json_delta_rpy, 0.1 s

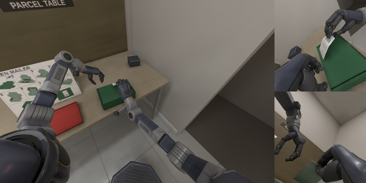R 574 230 985, 77 60 -22, 18 13 97, 0, tips 16 42 123, 21 54 125, 4 54 125, -13 52 121, -27 52 109. L 580 381 974, 2 0 -100, -64 77 -1, 32, tips 15 -24 124, 21 -70 125, 4 -71 126, -12 -71 121, -28 -73 109. Base. Head 10 48. Camera 112 16 1448, 66 11 -74, 17 -99 0

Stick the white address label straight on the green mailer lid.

{"left": {"grip": 0.34}}
